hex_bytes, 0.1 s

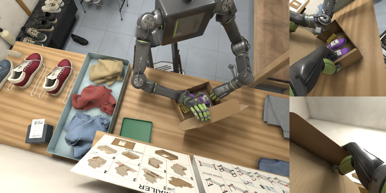R 299 818 174, 32 -12 -94, -5 -99 11, 32, tips 14 24 124, 21 71 125, 4 71 125, -12 72 122, -28 74 109. L 444 1012 384, 0 100 1, 94 -1 35, 4, tips 15 -38 124, 21 -57 125, 4 -57 125, -12 -58 121, -27 -58 109. Base. Camera 1078, -1 94 34, 100 1 0

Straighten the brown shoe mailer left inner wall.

80C81E7F391780880A71880B7EB7FF7FE8277F4800800800800800800800800800800800800800800800FFF800800800800800800800800800800800800800800800800800800
